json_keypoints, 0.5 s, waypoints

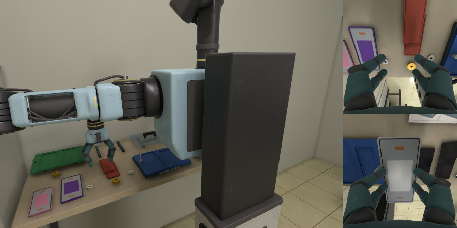R 345 -129 939, 0 -1 -100, 6 -100 1, 55, tips 19 -36 131, 19 35 131, -19 35 131, -19 -36 131. L 320 307 893, 0 0 -100, 5 -100 0, 58, tips 18 37 131, 19 -37 131, -19 -37 131, -19 36 131. Base. Camera -414 345 1267, 87 -42 -27, -44 -90 -1
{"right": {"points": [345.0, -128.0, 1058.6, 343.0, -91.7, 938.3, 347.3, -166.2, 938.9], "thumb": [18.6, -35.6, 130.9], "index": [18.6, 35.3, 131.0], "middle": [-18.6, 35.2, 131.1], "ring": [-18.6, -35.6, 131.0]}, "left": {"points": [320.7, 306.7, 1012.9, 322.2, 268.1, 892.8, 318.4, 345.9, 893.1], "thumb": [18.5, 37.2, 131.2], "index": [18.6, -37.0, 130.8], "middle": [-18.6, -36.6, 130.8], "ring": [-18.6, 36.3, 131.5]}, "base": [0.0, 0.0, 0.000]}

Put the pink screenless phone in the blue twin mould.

{"right": {"points": [335.1, 49.9, 1027.2, 334.2, 79.6, 907.1, 337.1, 19.8, 907.2], "thumb": [18.6, -25.7, 129.5], "index": [18.6, 20.3, 128.3], "middle": [-18.6, 20.2, 129.0], "ring": [-18.6, -20.7, 128.3]}, "left": {"points": [289.6, 488.2, 973.4, 291.3, 449.3, 853.3, 286.9, 527.6, 853.5], "thumb": [18.5, 37.4, 131.2], "index": [18.6, -37.4, 130.8], "middle": [-18.6, -36.9, 130.8], "ring": [-18.6, 36.7, 131.5]}}
